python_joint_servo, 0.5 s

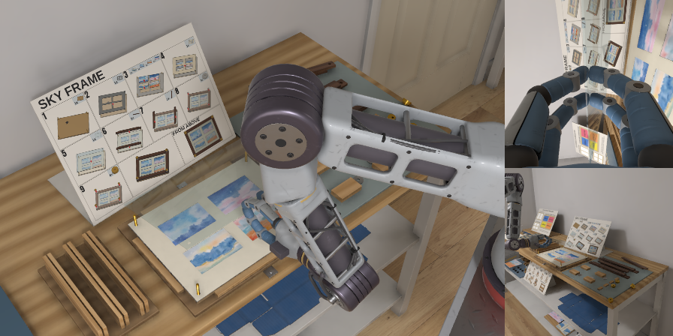R joints -23 70 135 -135 103 17, 682 26 969, 93 -35 -9, -8 3 -100, 0, tips 19 -5 146, 18 6 146, -18 6 145, -18 -5 146. Torso joints 560. Base. Camera 273 749 1919, 35 -60 -72, -86 -50 0
arm.servo_j([-0.406, 1.222, 2.361, -2.355, 1.802, 0.304])
arm.gripper.move(0.000)
arm.move_thumb(0.019, -0.005, 0.146)
arm.move_index(0.018, 0.006, 0.146)
arm.move_middle(-0.018, 0.006, 0.145)
arm.move_ring(-0.018, -0.005, 0.146)
torso.move(0.560)
base.move(0.000, 0.000, 0.000)

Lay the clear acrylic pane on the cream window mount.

arm.servo_j([-0.455, 1.435, 2.228, -2.232, 1.979, 0.396])
arm.move_thumb(0.019, 0.025, 0.126)
arm.move_index(0.018, -0.036, 0.113)
arm.move_middle(-0.018, -0.032, 0.116)
arm.move_ring(-0.018, 0.036, 0.112)
